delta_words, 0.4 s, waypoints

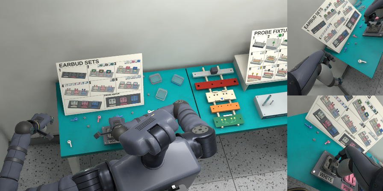R -31 1618 746, -1 100 0, -19 0 98, 4, tips 15 33 124, 16 60 124, 6 44 74, -10 40 66, -22 39 60. L -337 1531 705, 0 100 1, -33 1 -94, 40, tips 15 -9 124, 15 -85 125, 6 -43 74, -10 -40 66, -21 -39 60. Base. Camera 1659, 6 86 51, 100 -7 0

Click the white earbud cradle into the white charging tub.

R right 1 down 4 tipaway 0 open 19t500485502i499516502m500500500r500500500l500500500 L away 1 tipaway 0 open 1t500500500i500501500m500500500r500500500l500500500 B500500500
